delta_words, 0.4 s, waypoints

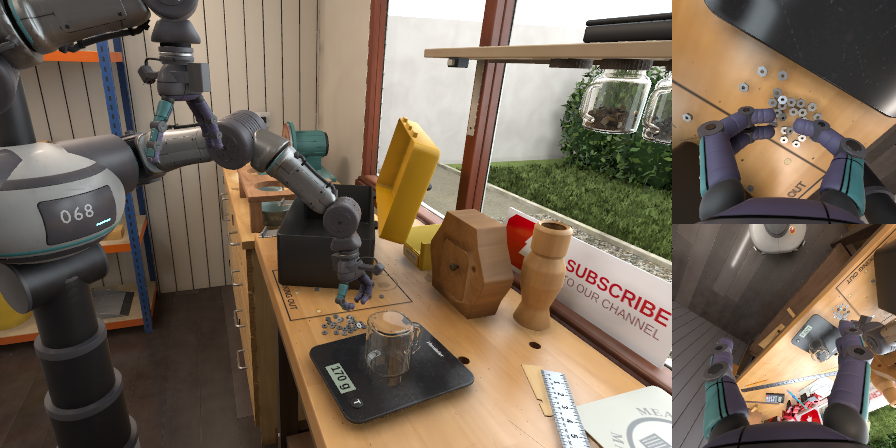R -183 104 511, 0 100 0, 46 0 89, 83, tips 0 -50 96, 8 49 97, -8 49 97. L 50 417 645, 18 98 -10, -67 5 -74, 13, tips 0 13 84, 8 -11 84, -8 -11 84. Camera 462, 1 37 93, 100 -3 0

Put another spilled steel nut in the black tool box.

R right 0 L right 2 down 1 away 2 tipaway 1 ccw 5 tipright 1 close 2t500497500i500502501m500502501
